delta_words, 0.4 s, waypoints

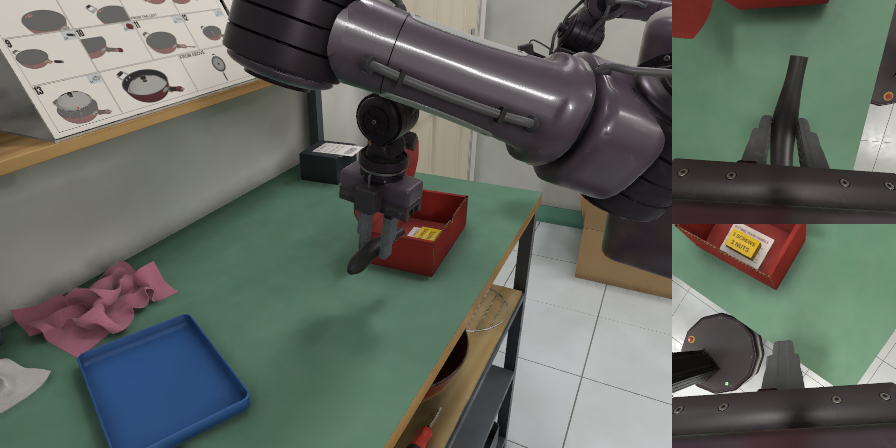R 372 335 1037, -43 90 -13, -13 8 99, 0. L 41 390 706, -9 99 8, 82 12 -57, 26. Base. Camera 512, -2 44 90, 100 5 0

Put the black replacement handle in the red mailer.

R down 1 away 1 open 1 L right 74 down 11 away 125 tipnear 2 ccw 7 tipright 2 close 5 B500500500
